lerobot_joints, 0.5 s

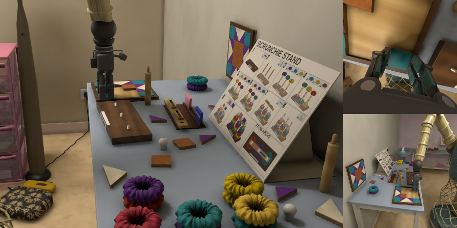R joints 134 -10 24 113 -27 -24 64, 619 40 32, 0 0 -100, -26 -96 0, 56. Torso joints 607. Base. Camera 109 -1238 474, 49 79 -36, 85 -52 3
{"j1.pos": 134.3, "j2.pos": -9.5, "j3.pos": 24.3, "j4.pos": 112.8, "j5.pos": -27.4, "j6.pos": -24.2, "j7.pos": 64.4, "grip.pos": 50, "t1.pos": 607.3, "forward.pos": 0.0, "left.pos": 0.0, "turn_left.pos": 0.0}

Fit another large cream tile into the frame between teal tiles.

{"j1.pos": 135.2, "j2.pos": -8.9, "j3.pos": 24.9, "j4.pos": 113.0, "j5.pos": -27.0, "j6.pos": -25.3, "j7.pos": 64.1, "grip.pos": 54, "t1.pos": 607.4, "forward.pos": 0.0, "left.pos": 0.0, "turn_left.pos": 0.0}
